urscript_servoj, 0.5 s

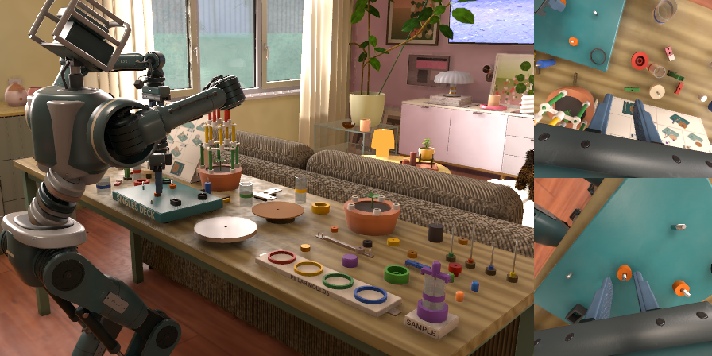R joints 107 11 -110 124 -84 67 -37, 276 0 69, 0 0 -100, 56 83 0, 32. L joints 129 47 -110 107 -63 92 -122, 411 210 251, 0 1 -100, -4 100 1, 32. Torso joints 290. Base. Camera -631 -1468 562, 66 70 -26, 73 -69 0
servoj([1.8742, 0.1945, -1.9124, 2.1615, -1.4669, 1.1728, -0.6470]) # right
rq_move(180) # right
servoj([2.2522, 0.8290, -1.9227, 1.8710, -1.0967, 1.6137, -2.1319]) # left
rq_move(182) # left
set_torso([0.290])
set_base([0.000, 0.000, 0.0000])

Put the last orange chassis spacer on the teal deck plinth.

servoj([1.9717, 0.6210, -1.9806, 2.2353, -1.3889, 1.2075, -0.4657]) # right
set_base([0.000, 0.000, -0.0001])
